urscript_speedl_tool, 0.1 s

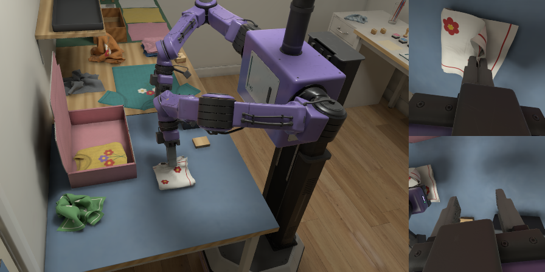R -114 758 1065, -10 94 -34, -33 29 90, 58. L -51 855 860, 13 90 -41, -27 43 86, 4. Base. Camera 896, 5 64 76, 100 -7 0

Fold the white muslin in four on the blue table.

speedl(in_tool([0.000, 0.000, 0.000, 0.00, 0.00, 0.00]), a=5) # right
rq_move(98) # right
speedl(in_tool([0.000, 0.024, 0.025, 0.03, 0.01, 0.04]), a=5) # left
rq_move(255) # left
set_base([0.000, 0.000, 0.00])
